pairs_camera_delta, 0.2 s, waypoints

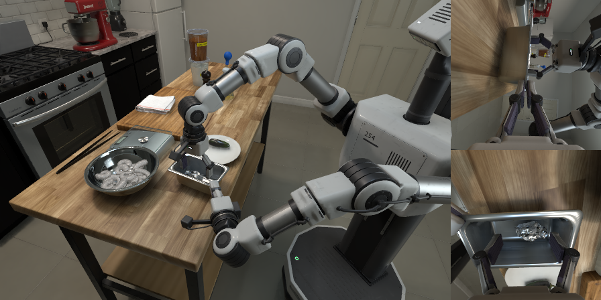R -95 68 830, -2 81 58, -89 -29 37, 84. L -33 108 751, -22 -51 84, 0 -86 -52, 3. Camera 596, 2 -81 -59

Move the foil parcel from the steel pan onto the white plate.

R: position x=+0 y=+2 z=+4 rotation rx=+0.5 ry=-0.1 rz=-0.6 grip=-21 | L: position x=+0 y=+1 z=+1 rotation rx=-0.8 ry=+0.1 rz=-0.1 grip=-3
